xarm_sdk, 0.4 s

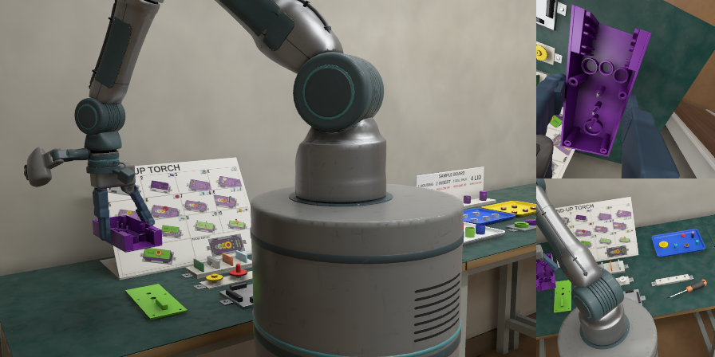R 488 223 967, 0 0 -100, 5 100 0, 81. Base. Camera -578 662 1245, 76 -63 -15, -64 -77 -2
arm.set_servo_cartesian([488.3, 223.2, 966.6, -179.8, 0.2, 177.0])
arm.set_gripper_position(764)
base.move(0.0, 0.0, 0.0)

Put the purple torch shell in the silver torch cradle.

arm.set_servo_cartesian([487.4, 223.4, 967.3, -179.7, 0.2, 177.0])
arm.set_gripper_position(710)
base.move(-4.3, -106.6, 0.1)
